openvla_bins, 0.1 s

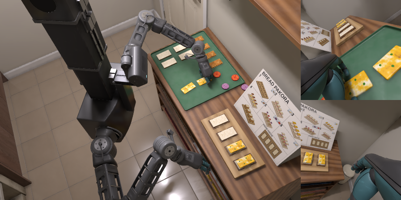R 188 280 1304, 15 52 84, 97 10 -23, 96, tips 15 -12 123, 21 106 124, 4 106 125, -13 107 122. L 342 -128 1908, 14 51 85, -41 -75 52, 35, tips 15 -12 112, 16 -81 113, 6 -44 74, -10 -40 66. Base. Camera 2404, -14 -52 -84

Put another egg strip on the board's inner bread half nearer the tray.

128 128 128 128 128 128 255 128 128 128 128 128 128 128 128 128 128 128 128 128 130 131 128 128 128 77 128 127 128 127 129 128 128 128 128 128 128 128 128 128 128
